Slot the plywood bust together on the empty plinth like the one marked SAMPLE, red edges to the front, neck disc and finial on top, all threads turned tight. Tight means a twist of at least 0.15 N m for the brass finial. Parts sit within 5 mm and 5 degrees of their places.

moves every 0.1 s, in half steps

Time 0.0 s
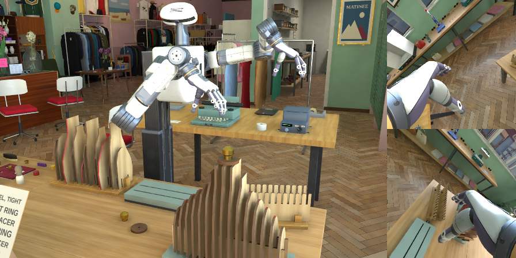C515 R511571556500600500591500459096t515488623i521606624m504606625r487607622l472604602e433582575 L602546623500600500409500541096t515512623i521394624m504394625r487393622l472396602e591524712

hold
R500490500e494486494
R500476500e487468488
R500458500e490452478
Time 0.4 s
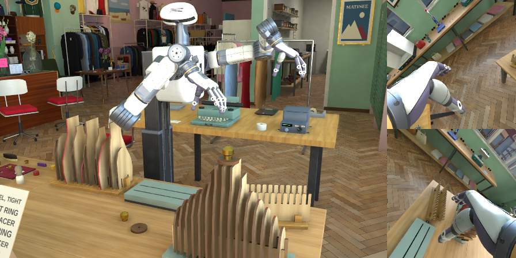C515 R511568556500600500591500459096t515488623i521606624m504606625r487607622l472604602e431579574 L602546623500600500409500541096t515512623i521394624m504394625r487393622l472396602e591524712

R500440500e500446470
R500438500
R500448500
R500468500
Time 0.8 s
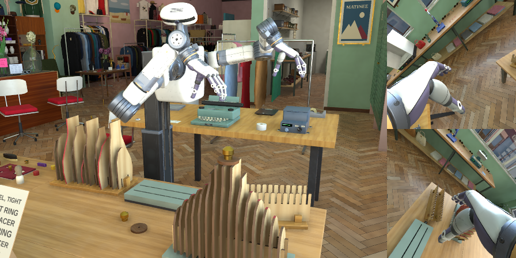C515 R511557556500600500591500459096t515488623i521606624m504606625r487607622l472604602e432569569 L602546623500600500409500541096t515512623i521394624m504394625r487393622l472396602e591524712

hold
hold
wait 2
Lr500502501
Li501500500m501500500r500525500l501510505
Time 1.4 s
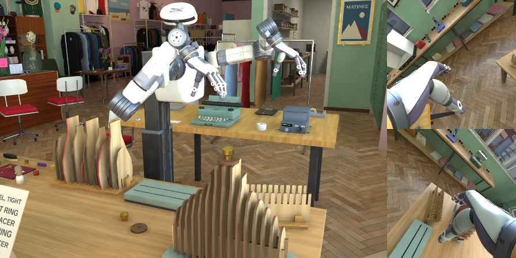C515 R511556556500600500591500459096t515488623i521606624m504606625r487607622l472604602e432567568 L602546623500600500409500541096t515512623i521394624m504394625r488393622l472396602e591524712

Li502500500m502500500r501555484l504540505
Li502500500r502559458l507562483
Lr502538446l506552457
Lr501513462l503524456
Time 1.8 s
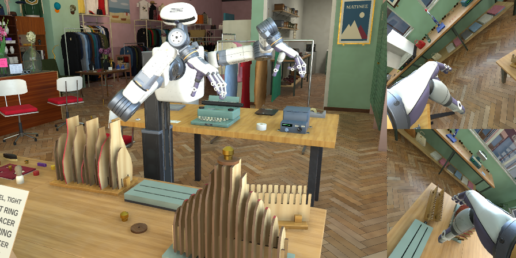C515 R511556556500600500591500459096t515488623i521606624m504606625r487607622l472604602e432568568 L602546623500600500409500541096t515512623i523394624m506394625r489459583l478458587e591524712

Lr501501484l500502475
Lr500500496l500499491
Ll500499497
Rr500498500 Lr500500499
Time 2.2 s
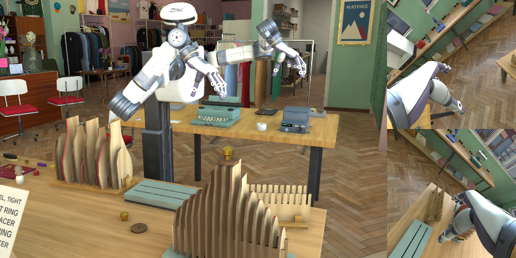C515 R511556556500600500591500459096t515488623i521606624m504606625r487607622l472604602e432568568 L602546623500600500409500541096t515512623i523394624m506394625r490460566l478461561e591524712

Ri501500500m501500500r500475500l501490505 Ll501500499
Ri502500500m502500500r501445484l504460505 Ll501500499
Ri502500500r502441459l507438483
Rr502462446l506448457
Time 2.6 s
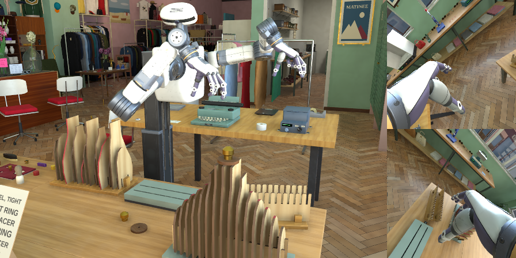C515 R511556556500600500591500459096t515488623i523605624m506606625r488552605l476562606e432568568 L602546623500600500409500541096t515512623i523394624m506394625r490460566l479461560e591524712

Rr501487462l503476456
Rr501499484l500498473
Rl500500493
Rr500500499l501500498
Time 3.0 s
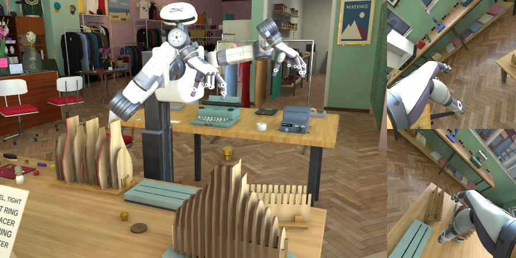C515 R511556556500600500591500459096t515488623i523606624m506606625r490540567l478539561e432568568 L602546623500600500409500541096t515512623i523394624m506394625r490460566l479461560e591524712

Rr500500499l501500498 B500500496
Rl501500498 B500500489
Rl500500499 B499500480
B499500472
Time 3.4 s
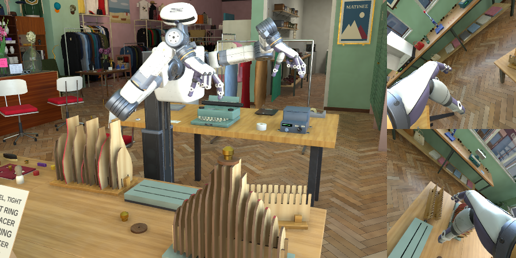C515 R507556555500600500590500456096t515488623i523606624m506606625r490540566l479538560e429568569 L600546620500600500410500544096t515512623i523394624m506394625r490460566l479461560e592524709

B499500465
B499500458
B498500451
B498500444
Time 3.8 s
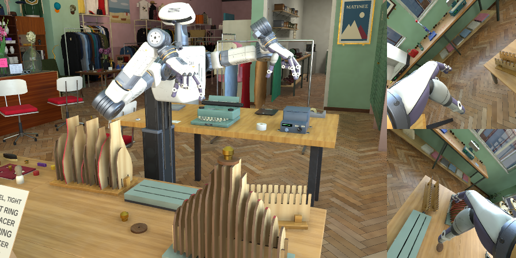C515 R489556552500600500584500446096t515488623i523606624m506606625r490540566l479538560e413568576 L589546606500600500416500554096t515512623i523394624m506394625r490460566l479461560e591524695

B497500438
B497499433
B497499428
B497499424
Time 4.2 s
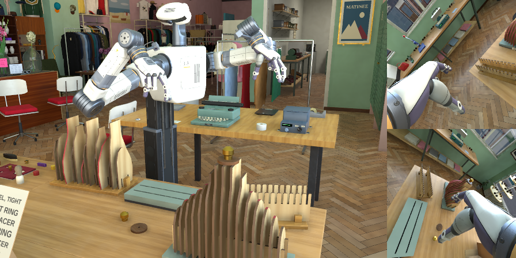C515 R460556552500600500573500431096t515488623i523606624m506606625r490540566l479538560e390568590 L568546586500600500427500569096t515512623i523394624m506394625r490460566l479461560e588524674

B497499419
B497499417
B497499415
B497498413
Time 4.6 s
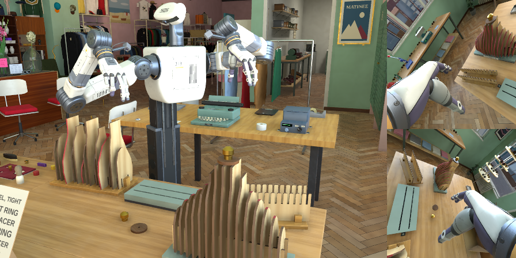C515 R425556560500600500554500416096t515488623i523606624m506606625r490540566l479538560e365568613 L538546568500600500446500584096t515512623i523394624m506394625r490460566l479461560e577524648

B497498411
B497498412
B497497413
B497497414
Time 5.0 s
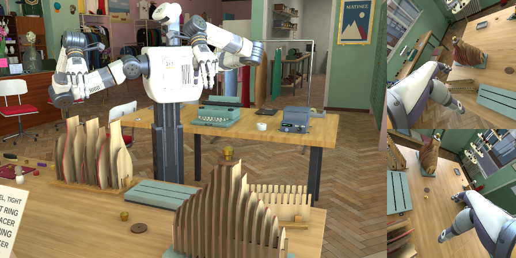C515 R389556577500600500531500405096t515488623i523606624m506606625r490540566l479538560e345568643 L501546556500600500469500595096t515512623i523394624m506394625r490460566l479461560e559524624

B497498416
B498498417
B499497422
B499497425
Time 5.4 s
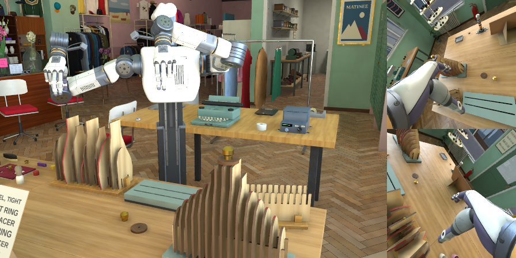C515 R361556600500600500508500400096t515488623i523606624m506606625r490540566l479538560e334568674 L464546553500600500492500600096t515512623i523394624m506394625r490460566l479461560e537524605

B498498430
B499498436
B500498441
B499498448
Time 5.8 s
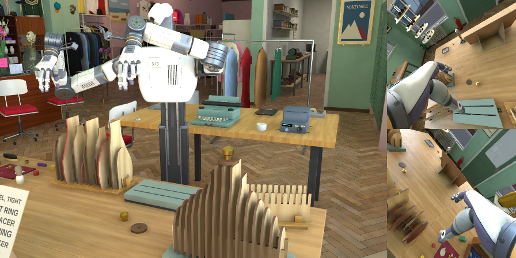C515 R343556623500600500489500401096t515488623i523606624m506606625r490540566l479538560e330568701 L436546557500600500511500599096t515512623i523394624m506394625r490460566l479461560e517524595

B499499454
B500499461
B500499468
B500499476
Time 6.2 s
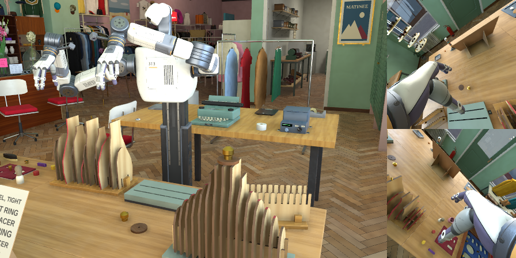C515 R334556638500600500478500403096t515488623i523606624m506606625r490540566l479538560e331568717 L418546562500600500522500597096t515512623i523394624m506394625r490460566l479461560e504524590

B500499484
B500500492
hold
hold
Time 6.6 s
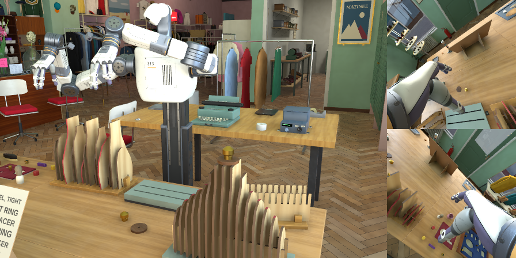C515 R332556642500600500475500403096t515488623i523606624m506606625r490540566l479538560e331568721 L414546564500600500525500597096t515512623i523394624m506394625r490460566l479461560e500524589

hold
hold
hold
E503500
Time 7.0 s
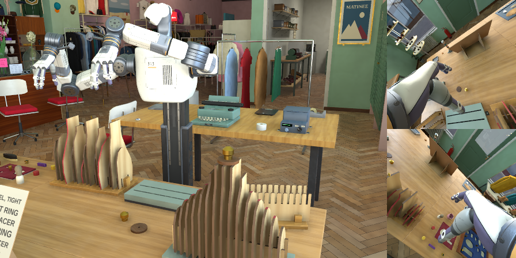C515 R332556642500600500475500403096t515488623i523606624m506606625r490540566l479538560e331568721 L414546564500600500525500597096t515512623i523394624m506394625r490460566l479461560e500524589

E516499
E540496
E570494
E601491
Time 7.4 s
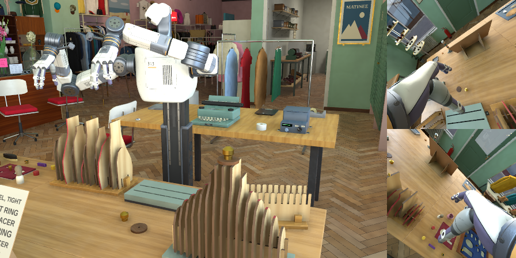C515 R332556642500600500475500403096t515488623i523606624m506606625r490540566l479538560e331568721 L414546564500600500525500597096t515512623i523394624m506394625r490460566l479461560e500524589

E628489
E650487
E664486
E672485
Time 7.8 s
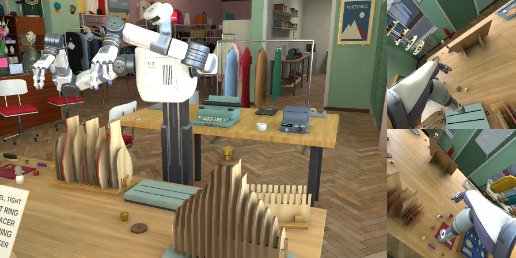C515 R332556642500600500475500403096t515488623i523606624m506606625r490540566l479538560e331568721 L414546564500600500525500597096t515512623i523394624m506394625r490460566l479461560e500524589

E671485
E662486
E647487
E625489
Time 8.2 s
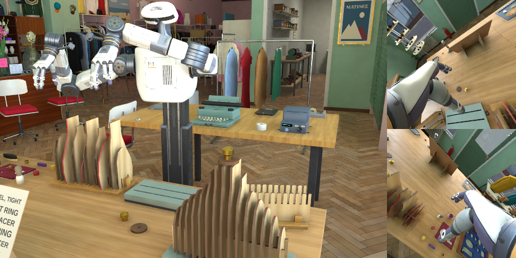C515 R332556642500600500475500403096t515488623i523606624m506606625r490540566l479538560e331568721 L414546564500600500525500597096t515512623i523394624m506394625r490460566l479461560e500524589

E597491
E565494
hold
hold
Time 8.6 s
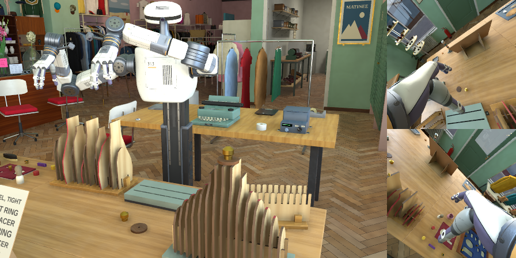C515 R332556642500600500475500403096t515488623i523606624m506606625r490540566l479538560e331568721 L414546564500600500525500597096t515512623i523394624m506394625r490460566l479461560e500524589

hold
hold
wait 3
L502500498
L508502494502500502500
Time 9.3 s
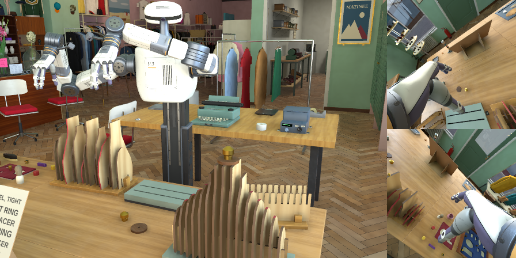C515 R332556642500600500475500403096t515488623i523606624m506606625r490540566l479538560e331568721 L414546564500600500525500597096t515512623i523394624m506394625r490460566l479461560e500524589

L520506484506502504500e522522492
L538512470512502508500e538536488
L558516456516502510500e554554486
L582522444518502514500e572570486
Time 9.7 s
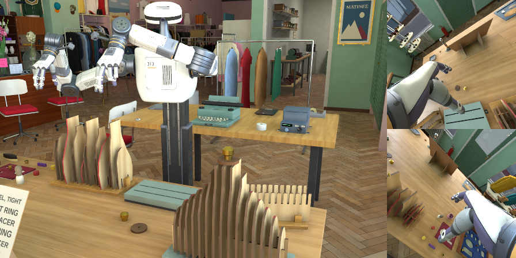C515 R332556642500600500475500403096t515488623i523606624m506606625r490540566l479538560e331568721 L421548559495600507526494596096t515512623i523394624m506394625r490460566l479461560e507530587

Re500496500 L602528437518502516500e586580491
L628538427518500518500e604590501
L652544423514498518500e614594513
L678552423510494516500e622594527
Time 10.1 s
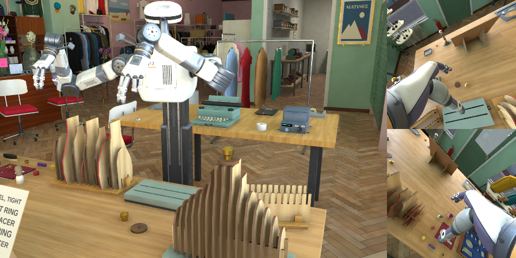C515 R332556642500600500475500403096t515488623i523606624m506606625r490540566l479538560e331567721 L445555545483597519528487595096t515512623i523394624m506394625r490460566l479461560e527547587

L700556431506490512500e628590543
L720556443502488508500e632576557
L728550459496488502500e628562569
L736542475492486496500e624548579
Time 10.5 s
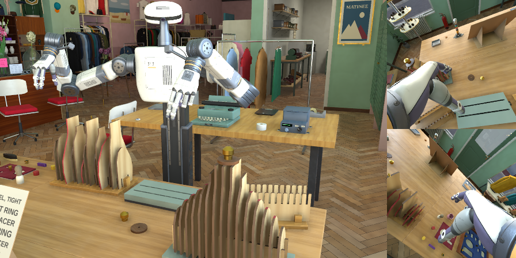C515 R332556642500600500475500403096t515488623i523606624m506606625r490540566l479538560e331568721 L488566533476595518522487597096t515512623i523394624m506394625r490460566l479461560e553563597

L726528495488486490500e614532583
L712516509486488484500e604514583
L692500519486490478500e590498579
L668488527488492476500e576488572
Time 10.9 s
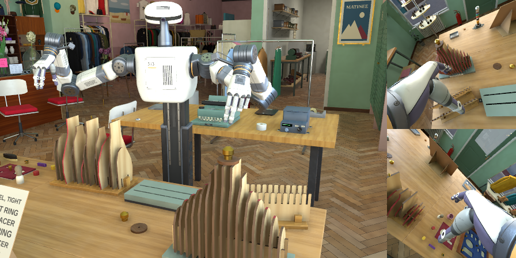C515 R332556642500600500475500403096t515488623i523606624m506606625r490540566l479538560e331568721 L532570533483598508512494599096t515512623i523394624m506394625r490460566l479461560e574567614

L640480529490494478500e562482562
L606478527492498480500e546480548
L578478520494498482500e532482534
L550482512496498488500
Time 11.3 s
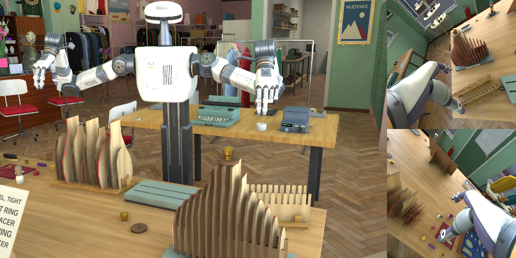C515 R332556642500600500475500403096t515488623i523606624m506606625r490540566l479538560e331567721 L556566539497600501509499600096t515512623i523394624m506394625r490460566l479461560e585564625

L524492506498500494500
hold
hold
hold
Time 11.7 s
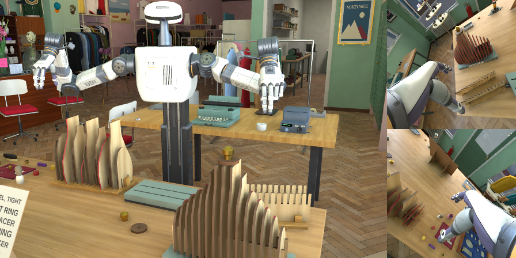C515 R332556642500600500475500403096t515488623i523606624m506606625r490540566l479538560e331567721 L559564539500600500509500600096t515512623i523394624m506394625r490460566l479461560e586563626

Rt500511501i500485501m500488500 L498508500t500489501i501515501m500512500
L500520500
Rt500513501i501487500m500488500 L502542498t500487501i500513500m500512500
Rt500512500i501489500m500488500 L502562498t500488500i500511500m500512500
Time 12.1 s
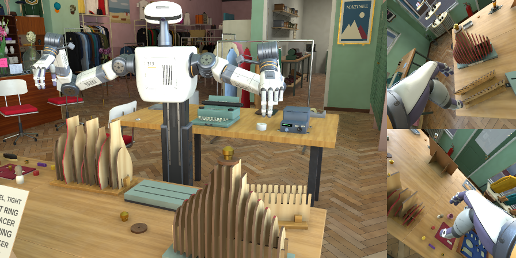C515 R332556642500600500475500403076t515501624i524589625m506593625r490540566l479538560e331567721 L559570539500600500509500600076t515499624i524411625m506407625r490460566l479461560e587564628

Rt500512500i500488500m500488500 L502582496t500487500i500512500m500512500
Rt500512500i500488500m500488500 L502592496t500488500i500512500m500512500
Rt500511500i500488500m500488500 L504598496t500489500i500512500m500512500
Rt500511500i500488500m501488500 L502600498t500490500i500512500m500512500
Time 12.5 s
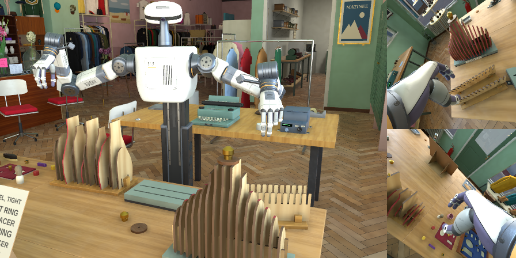C515 R332556642500600500475500403045t515515625i524574626m506577625r490540566l479538560e331567721 L560589538500600500509500600045t515484625i524426626m506423625r490460566l479461560e587570634

Rt500509500i500488500m501488500 L502602498500502500500t500490500i500512500m500512500
Rt500510500i500494500m500488500 L502600498t500490500i500506500m500511500
Rt500510500i500495500m500494500 L504598496t500490500i500504500m500505500
Rt500503500i500498500m500499500 L504598496t500496500m500504500
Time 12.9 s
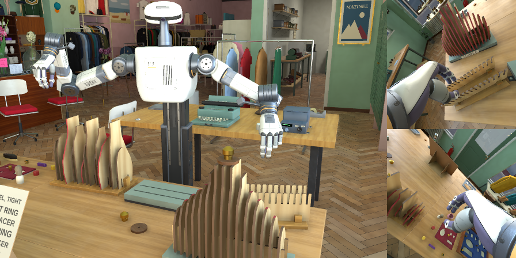C515 R332556642500600500475500403023t515527625i524564626m506565626r490540566l479538560e331567721 L560609538500600501510499599023t515473625i524435626m506434626r490460566l479461560e586578638

Rt501508498i499493499m500495498r500500499l500501498 L502586498t500496500
Rt500503500i500499500m500498500r500501500l500501499 L502572498t500495499i499504499m500505499l500500499
Rt501510497i499495498m500495498r500500499l500501499 L500552500t500499500i500501500m500501500
Rt499500501i500503501m500501501r500500501l500500501 L500532500t500499500
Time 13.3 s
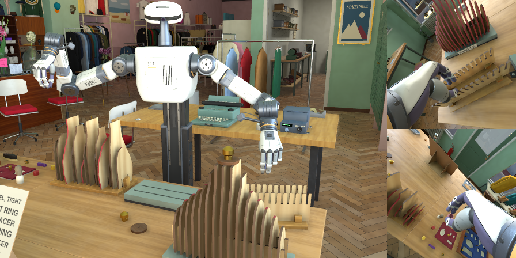C515 R332556642500600500475500403012t516534623i523560624m506562624r490540566l478539559e331567721 L561622537500600501510500599017t515469624i524438625m506437625r490460566l479461559e583584640

Ri500503501 L500516500t500501500
Ri501503501 Li500499500
hold
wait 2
L498516500
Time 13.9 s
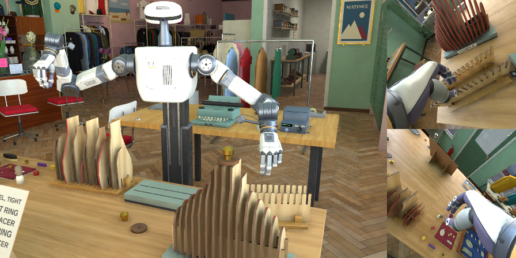C515 R332556642500600500475500403017t515531625i524563626m506563625r490540566l478539560e331567721 L561623537500600500510500599019t515470624i524436625m506437625r490460566l479461559e583585641

L494534502
L492548502
L492550502498500500500
L494546500
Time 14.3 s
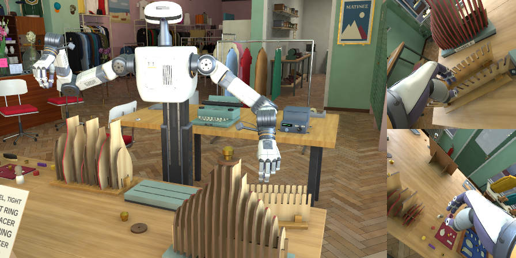C515 R332556642500600500475500403017t515531625i524563626m506563625r490540566l478539560e331567721 L560631538500600500510500599019t515470624i524436625m506437625r490460566l479461559e581588642

L496540500
L500534500
L500530500
L500520502
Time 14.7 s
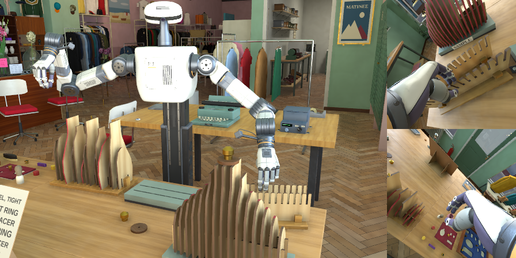C515 R332556642500600500475500403017t515531625i524563626m506563625r490540566l478539560e331567721 L559639538500600500510500599019t515470624i524436625m506437625r490460566l479461559e579591642

hold
hold
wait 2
Lt500498500i499502500m499502500
Lm499503499
